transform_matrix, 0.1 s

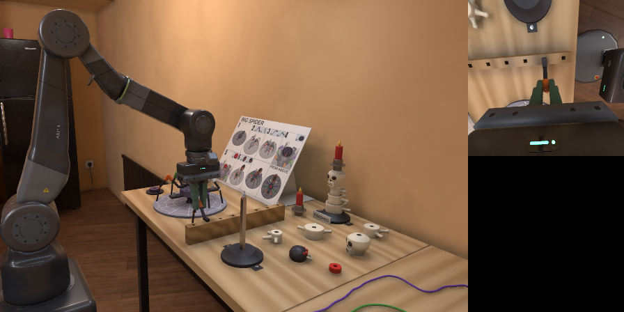R 459 -97 84, 0 -4 -100, -100 0 0, 12. Base. Camera 20 -908 427, 55 81 -22, 83 -56 2
matrix: -0.004 -1.000 0.000 0.459 -0.999 0.004 -0.036 -0.097 0.036 0.000 -0.999 0.084; gripper: 0.012
base: 0.000 0.000 0.000

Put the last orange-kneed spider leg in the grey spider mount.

matrix: -0.004 -1.000 0.000 0.459 -0.999 0.004 -0.035 -0.097 0.035 0.000 -0.999 0.088; gripper: 0.000
